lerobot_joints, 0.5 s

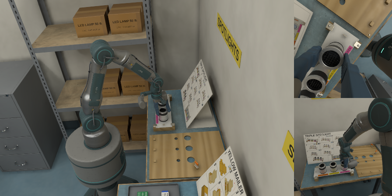R joints -19 15 125 0 40 -84, 424 133 92, 0 0 -100, -98 -22 0, 59. Torso joints 101. Base. Camera 389 -1159 1183, -2 80 -60, 99 -5 -10
{"j1.pos": -18.7, "j2.pos": 14.8, "j3.pos": 125.0, "j4.pos": -0.2, "j5.pos": 40.2, "j6.pos": -83.5, "grip.pos": 65, "t1.pos": 101.3, "forward.pos": 0.0, "left.pos": 0.0, "turn_left.pos": 0.0}

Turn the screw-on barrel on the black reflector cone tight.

{"j1.pos": -21.9, "j2.pos": 17.1, "j3.pos": 121.5, "j4.pos": 0.0, "j5.pos": 41.4, "j6.pos": -13.4, "grip.pos": 55, "t1.pos": 101.4, "forward.pos": 0.0, "left.pos": 0.0, "turn_left.pos": 0.0}
